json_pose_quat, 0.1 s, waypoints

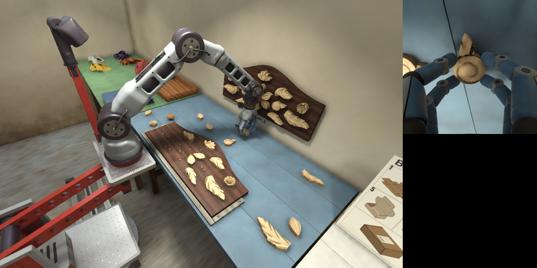R 911 -202 47, 2 0 -100, 99 -14 2, 32, tips 19 -24 146, 18 23 146, -18 22 146, -18 -23 146. Base. Camera 203 -753 669, 47 64 -60, 81 -58 1
{"arm": {"position": [0.911, -0.202, 0.047], "rotation": [0.006, 0.753, 0.658, 0.006], "gripper": 0.032, "thumb": [0.019, -0.024, 0.146], "index": [0.018, 0.023, 0.146], "middle": [-0.018, 0.022, 0.146], "ring": [-0.018, -0.023, 0.146]}, "base": [0.000, 0.000, 0.000]}

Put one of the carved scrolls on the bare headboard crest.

{"arm": {"position": [0.765, -0.236, 0.074], "rotation": [-0.002, 0.989, 0.148, -0.001], "gripper": 0.017, "thumb": [0.018, -0.016, 0.144], "index": [0.018, 0.011, 0.142], "middle": [-0.018, 0.010, 0.142], "ring": [-0.018, -0.012, 0.143]}}
